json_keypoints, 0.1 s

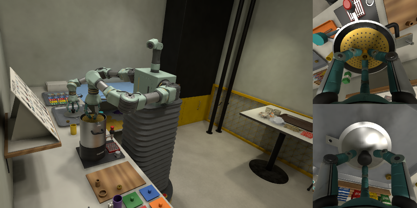R 395 -651 812, 0 0 -100, 24 97 0, 47, tips 0 -31 146, 27 16 146, -28 16 146. L 478 7 1045, 0 1 -100, -1 100 1, 17, tips 0 16 146, 14 -8 146, -15 -8 146. Base. Camera 909 1035 1573, -63 -69 -35, -77 63 12
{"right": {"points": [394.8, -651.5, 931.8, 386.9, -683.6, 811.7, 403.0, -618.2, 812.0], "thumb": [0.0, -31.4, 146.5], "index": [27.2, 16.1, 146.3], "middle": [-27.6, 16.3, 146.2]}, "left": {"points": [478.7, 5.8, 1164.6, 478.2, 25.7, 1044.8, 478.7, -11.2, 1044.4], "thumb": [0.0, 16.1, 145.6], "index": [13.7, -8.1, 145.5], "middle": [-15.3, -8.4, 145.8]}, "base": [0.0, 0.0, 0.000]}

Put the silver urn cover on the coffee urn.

{"right": {"points": [394.5, -651.3, 932.1, 387.6, -679.6, 811.9, 401.7, -622.1, 812.2], "thumb": [0.0, -27.2, 146.5], "index": [23.7, 14.3, 146.3], "middle": [-24.9, 14.5, 146.2]}, "left": {"points": [478.6, 6.0, 1147.3, 478.2, 18.5, 1027.5, 478.4, -3.4, 1027.2], "thumb": [-1.0, 3.1, 139.6], "index": [-4.3, -0.1, 135.5], "middle": [3.7, 2.6, 133.8]}, "base": [0.0, -0.1, 0.000]}
